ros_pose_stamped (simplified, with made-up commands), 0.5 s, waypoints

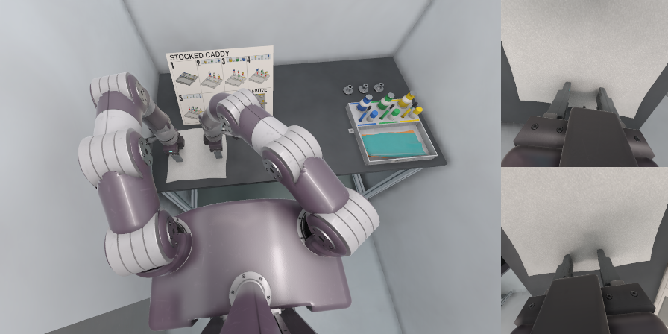R 466 89 15, -1 0 -100, 100 0 -1, 48. L 468 260 14, 0 -1 -100, -100 1 0, 51. Base. Head -6 66. Camera 3 -4 854, 40 -4 -91, -10 -100 0
right_pose: {position: {x: 0.4658, y: 0.0885, z: 0.0154}, orientation: {x: -0.707, y: -0.707, z: 0.001, w: 0.004}}
right_gripper: {position: 0.0482}
left_pose: {position: {x: 0.4679, y: 0.2597, z: 0.0143}, orientation: {x: 0.705, y: -0.709, z: 0.003, w: 0.002}}
left_gripper: {position: 0.0510}
base: {forward: 0.0000, left: 0.0000, turn_left: 0.000}
head: {pan: -0.099, tilt: 1.151}

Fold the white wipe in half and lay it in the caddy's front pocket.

right_pose: {position: {x: 0.4651, y: 0.0882, z: 0.0108}, orientation: {x: -0.707, y: -0.707, z: 0.002, w: 0.004}}
left_pose: {position: {x: 0.4685, y: 0.2604, z: 0.0103}, orientation: {x: 0.705, y: -0.710, z: 0.003, w: 0.002}}
left_gripper: {position: 0.0480}
